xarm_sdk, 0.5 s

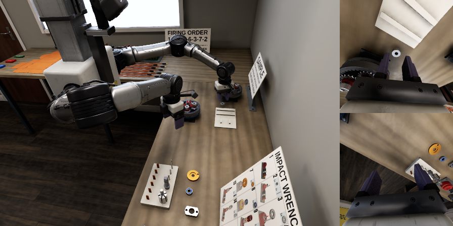R 447 -129 181, 0 0 -100, 71 -70 -1, 79. L 654 250 55, 0 0 -100, -94 -34 0, 33. Base. Camera 623 -770 727, -22 76 -61, 97 22 -8
right.set_servo_cartesian([447.0, -129.1, 180.6, -179.6, 0.0, 45.5])
right.set_gripper_position(718)
left.set_servo_cartesian([653.7, 249.8, 55.2, 179.7, 0.0, -69.9])
left.set_gripper_position(297)
base.move(0.0, 0.0, 0.0)

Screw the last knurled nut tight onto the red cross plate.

right.set_servo_cartesian([447.0, -129.2, 180.6, -179.7, 0.0, 45.5])
left.set_servo_cartesian([654.1, 249.8, 34.6, 180.0, -0.4, -70.0])
base.move(-0.1, 0.0, 0.0)
